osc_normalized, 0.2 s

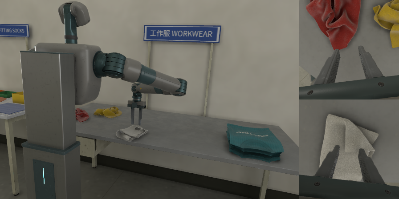R 479 -219 873, -7 -3 -100, -11 -99 4, 47. L 590 269 971, 0 0 -100, 82 -58 0, 46. Base. Camera -874 -691 1375, 94 26 -22, 28 -96 5

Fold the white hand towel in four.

[-0.002, 0.006, -0.039, -0.045, -0.052, 0.082, 0.27, 0.000, 0.000, 0.000, 0.000, 0.000, 0.000, 0.28, 0.000, 0.000, 0.000]
